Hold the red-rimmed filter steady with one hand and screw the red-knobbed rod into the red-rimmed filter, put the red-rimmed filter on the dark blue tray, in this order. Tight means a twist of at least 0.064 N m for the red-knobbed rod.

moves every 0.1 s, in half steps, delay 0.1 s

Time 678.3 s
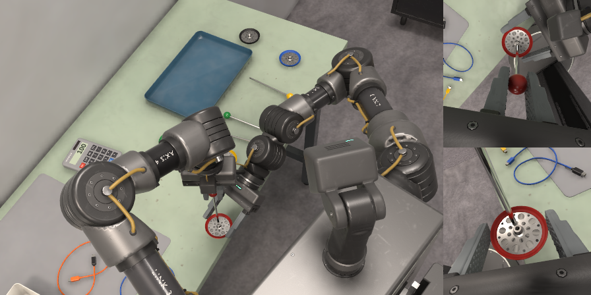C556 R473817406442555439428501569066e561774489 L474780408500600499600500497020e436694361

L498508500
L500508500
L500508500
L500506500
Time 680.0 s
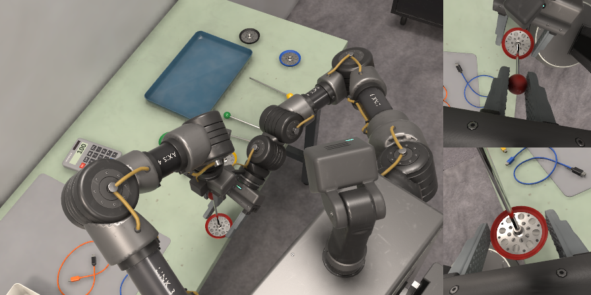C556 R473817406442555439428500569066e562774489 L474783408500600500571500430020e438692361

L500500500502630500500
L500500500502630500500
L500500500502630500500
L500500500502630502500e516480491
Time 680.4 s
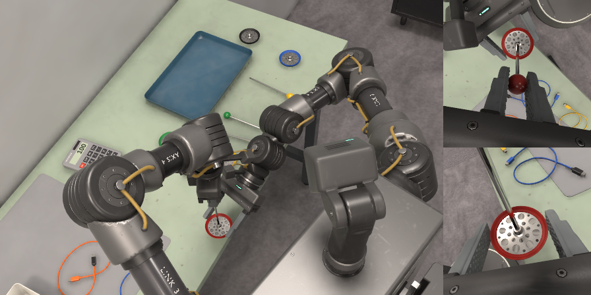C556 R473817406442555439428500569066e562774489 L474784408500600501501501400020e441688359

L500500500502630500500
L500500500502630500500e516480491
L502500498502630500500
L500500498502630500500
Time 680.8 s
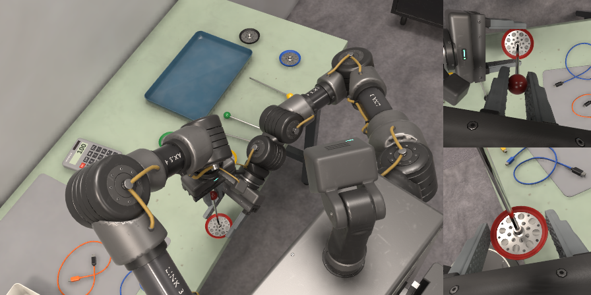C556 R473817406442555439428500569066e561774489 L474784408501600502416501446020e443685358

L500500498502628500500e518484494
L500500500502628500500
L500500500502630500500
L500500500502632500500e523484499
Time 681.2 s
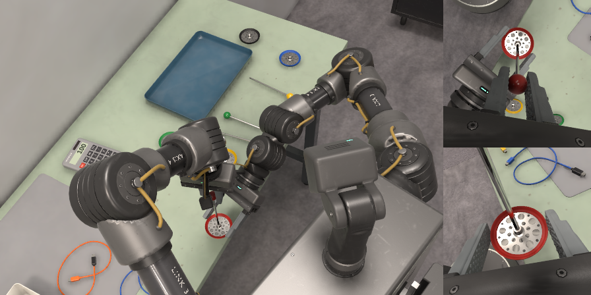C556 R473817406442555439428500569066e561774489 L474784408502600502405501531020e447682357

L500500500502632500500
L500500498502630500500
L500500498502630500500
L500500500502630500500e533484499
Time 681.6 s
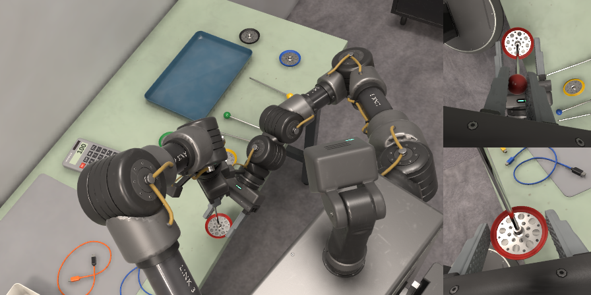C556 R473817406442555439428501569066e562774489 L474784408503600501465501594020e451679356

L500500500502630502500
L500500500502622502500
L500500500502582500500
hold
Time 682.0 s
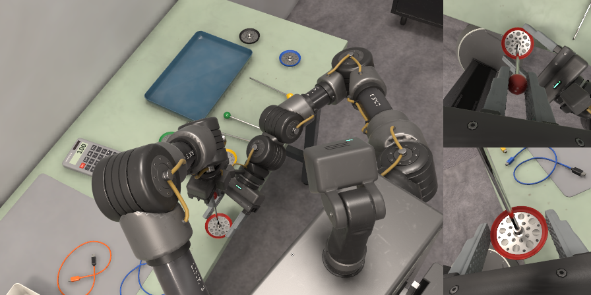C556 R473817406442555439428501569066e562774489 L474784408502600499549500587020e457676356

hold
L500500500500500500500
hold
L502500500500500500511
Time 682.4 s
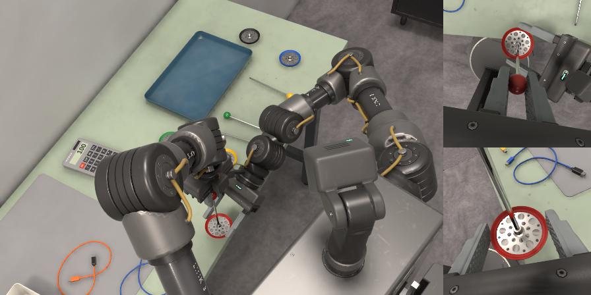C556 R473817406442555439428501569066e561774489 L474784408502600499562499579020e458675356

hold
hold
hold
L498500498500476500500
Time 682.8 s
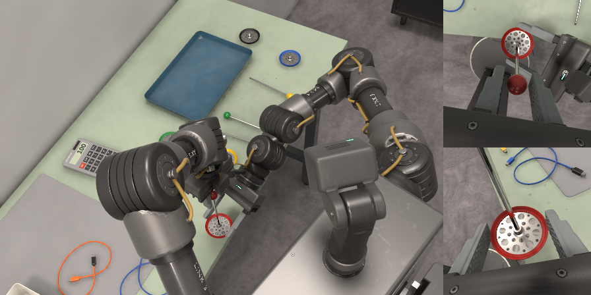C556 R473817406442555439428501569066e562774489 L474784408502600499562500579031e458676356

L500500498500432502500
L500500500500398502500e482508500
L500500500500384502500
L500500500498382500500
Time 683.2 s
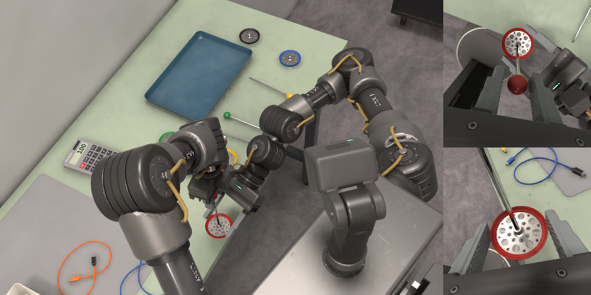C556 R473817406442555439428501569066e561774489 L474784408502600499537500593031e455677356

L500500500498380500500e479512503
L500500500500380500500
L500500500500380502500
L500500498500382502500
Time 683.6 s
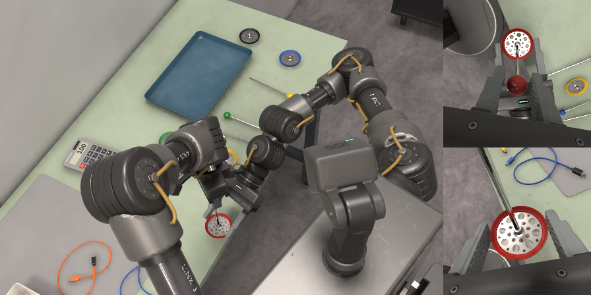C556 R473817406442555439428501569066e562774489 L474784408502600500449501586031e451679357

L500500500498382500500
L500500500498380500500e483514502
L500500500498380500500
L500500500498382500500
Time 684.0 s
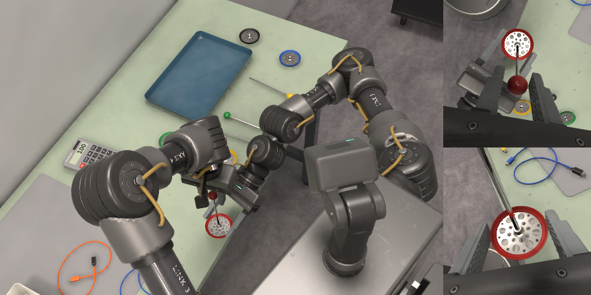C556 R473817406442555439428501569066e562774489 L474784408501600500402501522031e447682358

L500500500500382500500
L500500500500382500500e485514505
L500500498498380500500
L500500498498382500500
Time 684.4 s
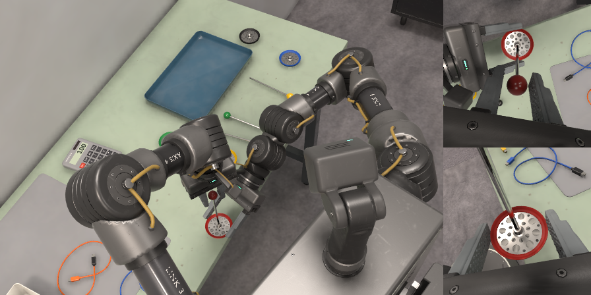C556 R473817406442555439428501569066e561774489 L474784408501600501417501444031e443686358

L500500498498382500500e487516505
L500500500498382500500
L500500500498380500500
L500500500498380500500
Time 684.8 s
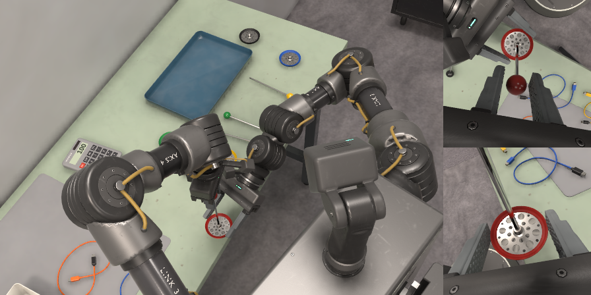C556 R473817406442555439428501569066e562774489 L474784408501600501484501401031e440689359

L500500500498382500500e490514506
L500500500498382500500
L500500500498382500500
L500500498498380500500
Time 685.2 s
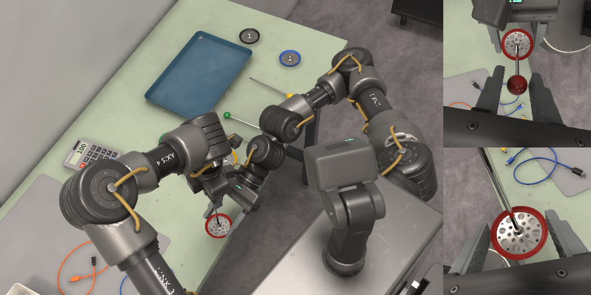C556 R473817406442555439428501569066e562774489 L474784408501600500560500420031e437692361

L500500500498382500500e491516504
L500500500500406500495
L500498500500448500500
hold
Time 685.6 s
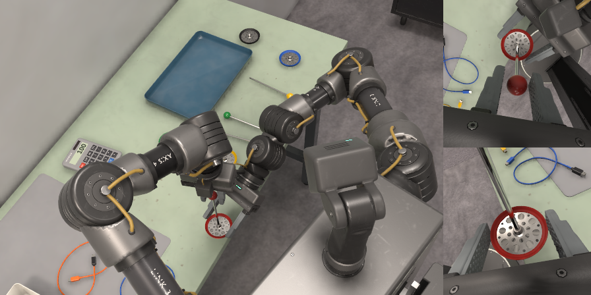C556 R473817406442555439428501569066e561774489 L474784408501600500599499485031e435696362

L500500498500498500495
hold
L500500500500500500495
hold
